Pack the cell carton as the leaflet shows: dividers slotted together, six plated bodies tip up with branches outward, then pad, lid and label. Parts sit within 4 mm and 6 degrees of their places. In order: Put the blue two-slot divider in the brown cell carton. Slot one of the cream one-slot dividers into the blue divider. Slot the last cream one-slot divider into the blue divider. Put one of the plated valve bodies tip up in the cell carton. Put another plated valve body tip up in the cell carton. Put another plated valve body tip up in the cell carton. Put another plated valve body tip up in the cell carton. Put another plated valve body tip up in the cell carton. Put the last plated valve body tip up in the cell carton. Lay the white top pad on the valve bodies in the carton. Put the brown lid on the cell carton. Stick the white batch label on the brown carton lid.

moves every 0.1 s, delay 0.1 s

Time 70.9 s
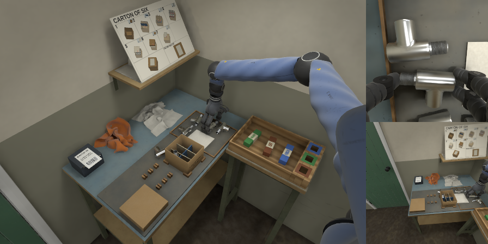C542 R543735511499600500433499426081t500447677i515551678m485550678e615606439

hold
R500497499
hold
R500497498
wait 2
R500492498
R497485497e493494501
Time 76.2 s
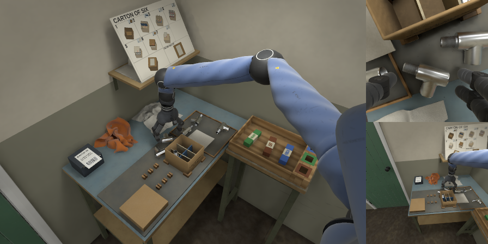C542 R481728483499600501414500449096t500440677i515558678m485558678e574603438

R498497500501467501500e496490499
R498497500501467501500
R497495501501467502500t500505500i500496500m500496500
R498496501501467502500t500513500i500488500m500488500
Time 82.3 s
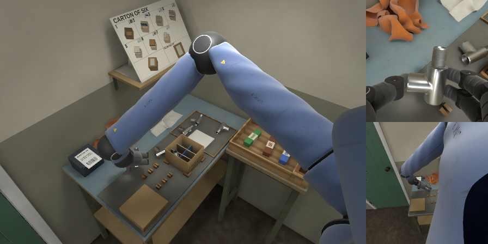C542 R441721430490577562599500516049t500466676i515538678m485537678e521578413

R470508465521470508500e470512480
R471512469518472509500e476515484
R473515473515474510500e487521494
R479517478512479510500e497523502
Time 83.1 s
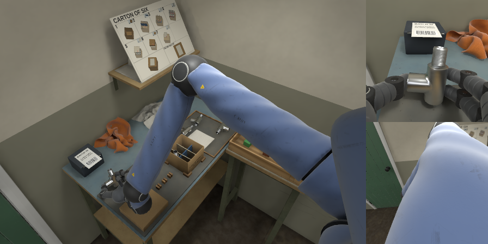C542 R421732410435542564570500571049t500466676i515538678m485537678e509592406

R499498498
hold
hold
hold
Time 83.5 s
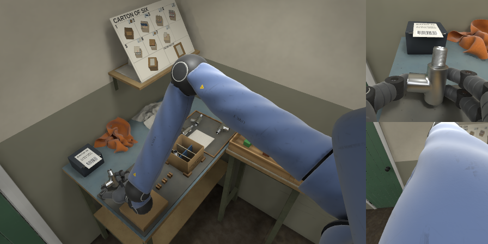C542 R421732410435542563570501571049t500466676i515538678m485537678e508592406

R500499500
hold
hold
hold
R500499498501500500500t500516496i500486497m500485497e501505502
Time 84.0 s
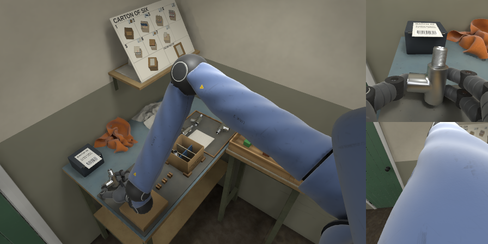C542 R421732411435542563570501571049t500466676i515538678m485537678e508591406

R500501498t500513497i500489498m500487498e505508505
R500504499t500511498i500490498m500489498e504511506
R500504498t500510498i500491498m500490498e503510505
R499503497501500500500t500509498i500492498e502510503
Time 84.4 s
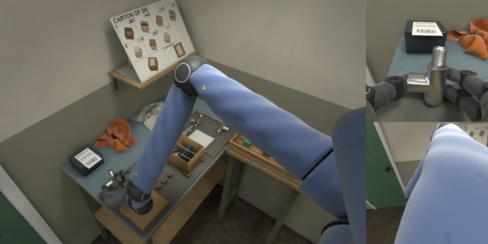C542 R421734411435541564570500571050t500465676i515538678m485537678e511596409

R500498498500500500500m500491498e494497495
Re492492493
Rt500509498i500493499
hold
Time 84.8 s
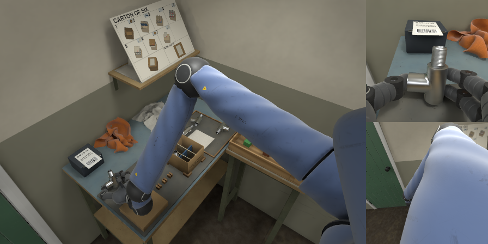C542 R421734411435541564570500571050t500465676i515538678m485537678e510595408

hold
hold
R501499497t500508498e503503502
R503501495i500493499e504508505
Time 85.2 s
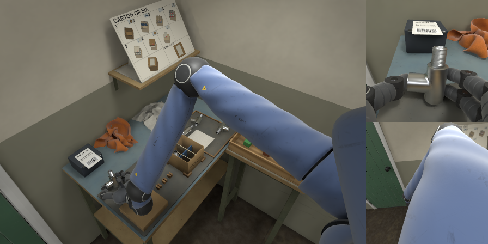C542 R421734410435541564570500571050t500465676i515538678m485537678e511596409

R504502495t500507499i500494499e507508505
R504503495e506509506
R504503494
R504503495i500495499m500492498
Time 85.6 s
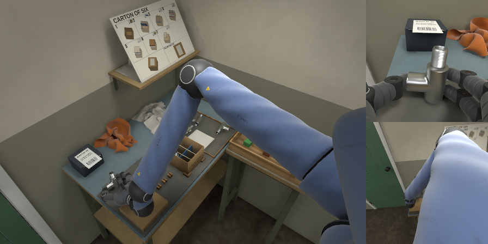C542 R422735409435541564570500571051t500464677i515537678m485537678e514599411

Ri500497499
hold
hold
R501501498t500504499i500499500m500496499
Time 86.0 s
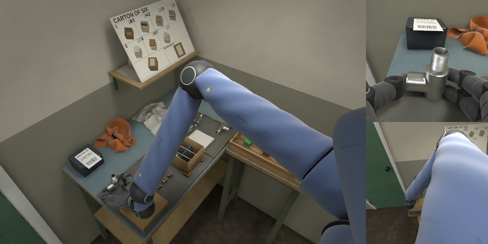C542 R423735408435541564570500571051t500464677i515536677m485538678e514600411

Rt500501500i500500501m500500501
Rt500498500i500501500m500501500
R501500498t500497500i500503500m500503500
Rt500496500i500504500m500504500
Rt500492500i500508500m500508500
Ri500506500m500509500
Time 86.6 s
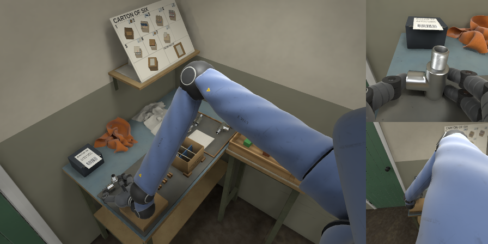C542 R423736408435541564570500571057t500460677i515539678m485539678e514600412

Rm500509500
Rt500499500m500507500
R500498499
hold
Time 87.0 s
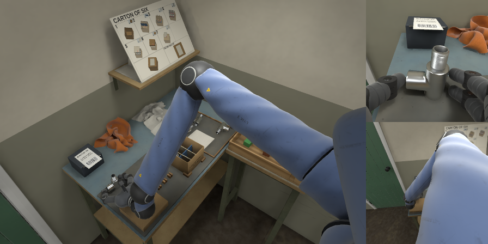C542 R423736408435541564570500571070t500454677i515544678m485548678e514600412

Rm500498500
Rm500495500
R499498497
hold
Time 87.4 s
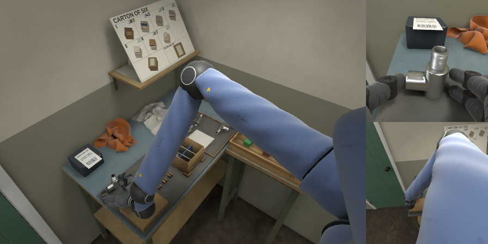C542 R423736408435541564570500571069t500454677i515544678m485547678e514600412

hold
Rm500499500
hold
R500495499
R500489499
R502482500
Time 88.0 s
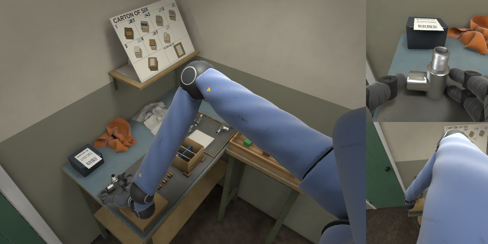C542 R423735408435541564570500571068t500454677i515544678m485545678e515600412

R505474503
R505469503498501497500
R503468500493503493500
R501471498488505489500
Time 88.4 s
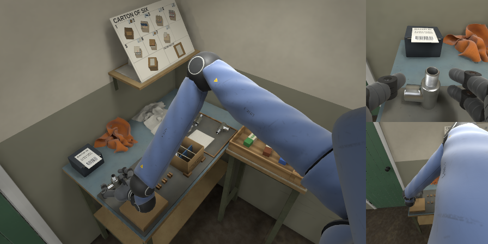C542 R425725409436543564571500571068t500454677i515544678m485545678e522594416

R500479497484507486500
R499485496482507484500
R499489495482507484500
R499491495481508484500t500509500i500492501m500492500
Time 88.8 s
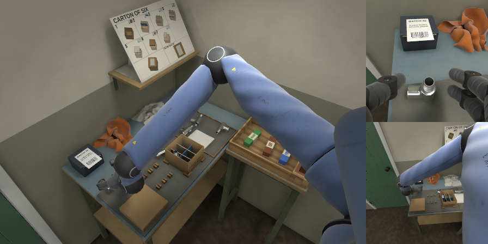C542 R426716408452568556576500565068t500454677i515544678m485545678e532592422

R500493495480508485500t500512500i500488501m500488500
R500494495480507485500t500512500i500488500m500488500e498495498
R499495496479507486500t500513500i500487500m500488500
R498495496479507486500t500503499i500498499m500498499
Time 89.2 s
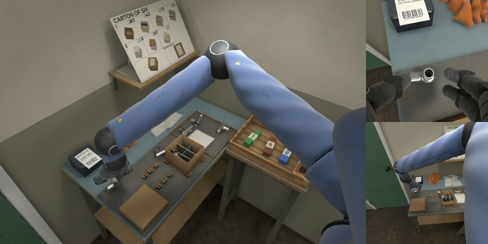C542 R426713406478592534583500555045t500466677i515533678m485534678e532588421

R499496496479507487500t500509497i500493498m500493498
R499498495481506489500t500504500i500495500m500495500e491507496
R499499496485505492500i500496501m500496501e488498493
R499498497490503495500i500498501m500497501e489495493
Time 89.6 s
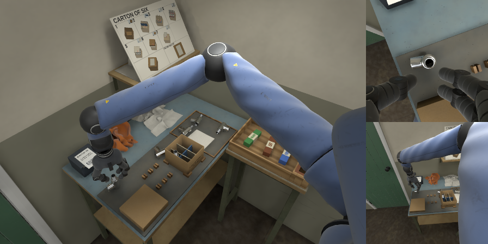C542 R427713404497600507588500547029t500474676i515526678m485526678e528588420

Rt500506499i500495499m500495499
Rt500501500i500499500m500498500
Rt500499500
hold
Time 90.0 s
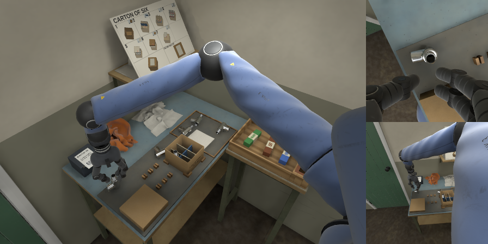C542 R427712404500600500589500545024t500477676i515523678m485523678e527587419

hold
hold
R500500499
hold
hold
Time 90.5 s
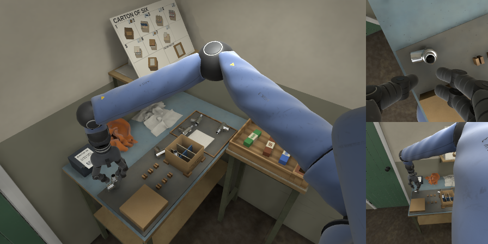C542 R427713404500600500589500545027t500475676i515524678m485524678e527588419

hold
R497501504500501500500
R494503510500502500500
R492505514500503500500
R492506515500503500500
